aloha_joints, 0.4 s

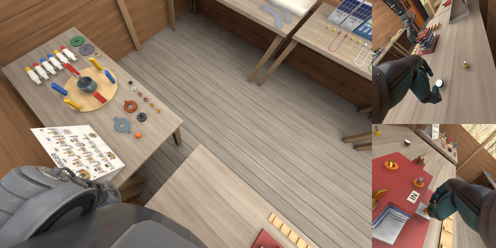R joints -6 83 -82 64 10 56 9, 63 -608 82, 0 1 -100, 30 95 1, 15, tips 15 31 124, 24 62 125, 6 60 125, -10 43 56. L joints -9 10 -116 99 -39 -69 49, -165 -141 147, 0 1 -100, -33 94 1, 18, tips 17 -24 107, 17 -70 108, 6 -43 74, -10 -40 66. Torso joints 671. Base. Camera 208 24 927, 30 15 -94, 44 -90 0
[-0.160, 0.169, -2.032, 1.729, -0.686, -1.207, 0.859, 0.19, 0.017, -0.024, 0.107, 0.017, -0.070, 0.108, 0.006, -0.043, 0.074, -0.010, -0.040, 0.066, -0.111, 1.453, -1.424, 1.109, 0.173, 0.985, 0.153, 0.16, 0.015, 0.031, 0.124, 0.024, 0.062, 0.125, 0.006, 0.060, 0.125, -0.010, 0.043, 0.056, 0.671, 0.000, 0.000, 0.000]

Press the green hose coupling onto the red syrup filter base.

[-0.160, 0.169, -2.032, 1.729, -0.686, -1.207, 0.859, 0.19, 0.018, -0.024, 0.107, 0.017, -0.070, 0.108, 0.006, -0.043, 0.074, -0.010, -0.040, 0.066, -0.109, 1.415, -1.423, 1.062, 0.165, 0.994, 0.155, 0.01, 0.015, 0.043, 0.120, 0.023, 0.055, 0.123, 0.006, 0.054, 0.123, -0.010, 0.043, 0.056, 0.671, 0.000, 0.000, 0.000]
